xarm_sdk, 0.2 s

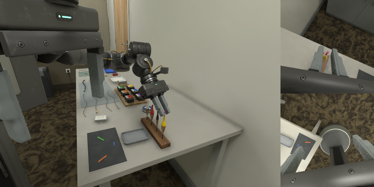R 457 21 1094, 0 0 -100, 0 -100 0, 110. L 502 373 910, 61 -34 -71, -49 -87 0, 18. Camera 622 -95 1187, -39 83 -39, 90 43 1
right.set_servo_cartesian([456.7, 21.0, 1093.9, 179.9, 0.0, 0.1])
right.set_gripper_position(850)
left.set_servo_cartesian([502.3, 373.4, 910.0, 179.8, -44.7, -29.0])
left.set_gripper_position(139)

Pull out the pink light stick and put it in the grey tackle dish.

right.set_servo_cartesian([456.6, 21.0, 1094.0, 180.0, 0.0, 0.1])
left.set_servo_cartesian([502.5, 373.6, 909.7, 179.8, -44.8, -29.0])
left.set_gripper_position(0)
